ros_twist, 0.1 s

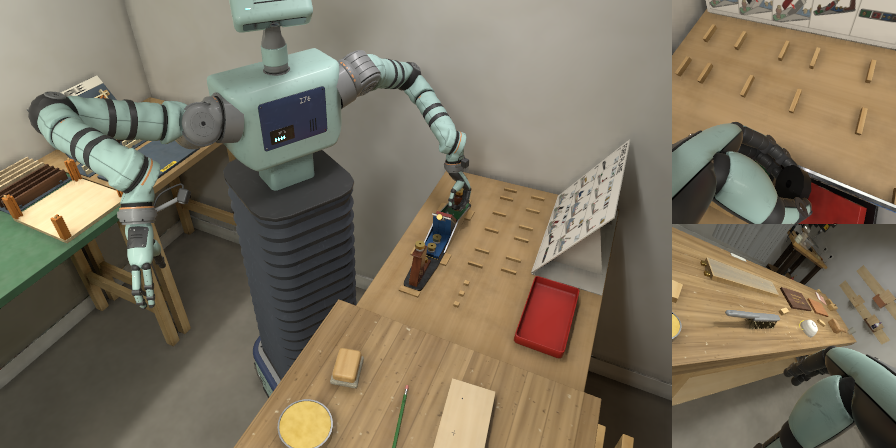R 395 -465 421, 0 0 -100, 87 -50 0, 81, tips 13 -10 103, 18 89 104, 3 90 105. L 223 452 93, 27 -59 -76, -11 -80 59, 25, tips 12 -20 104, 20 -58 105, 5 -58 105. Base. Camera 1144 -491 1081, -68 37 -63, 51 86 -5

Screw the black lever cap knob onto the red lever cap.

right_twist: {linear: {x: -0.004, y: -0.001, z: 0.001}, angular: {x: 0.00, y: 0.00, z: 0.00}}
right_gripper: {position: 0.081}
right_thumb: {thumb_x: 0.000, thumb_y: 0.000, thumb_z: 0.000}
right_index: {index_x: 0.000, index_y: 0.000, index_z: 0.000}
right_middle: {middle_x: 0.000, middle_y: 0.000, middle_z: 0.000}
left_twist: {linear: {x: -0.059, y: 0.003, z: -0.026}, angular: {x: -0.28, y: -0.09, z: 0.33}}
left_gripper: {position: 0.011}
left_thumb: {thumb_x: 0.000, thumb_y: 0.000, thumb_z: 0.000}
left_index: {index_x: 0.000, index_y: 0.000, index_z: 0.000}
left_middle: {middle_x: 0.000, middle_y: 0.000, middle_z: 0.000}
cmd_vel: {linear: {x: 0.000, y: 0.000}, angular: {z: 0.00}}
